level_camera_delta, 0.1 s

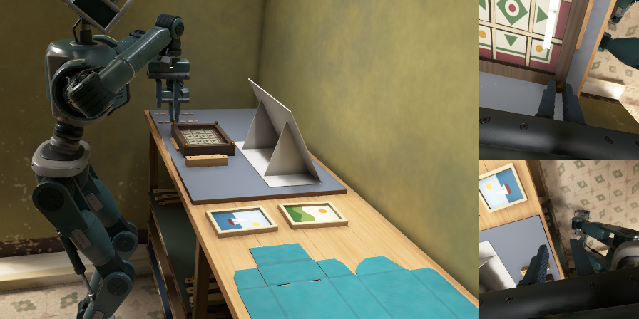R -170 403 1344, -1 100 1, -96 0 -28, 35. L -214 640 1923, 1 100 1, -95 1 -31, 13. Base. Camera 1590, 3 38 92, 100 -8 0

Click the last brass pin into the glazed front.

R500500500 L500505500500500500487 B500500500
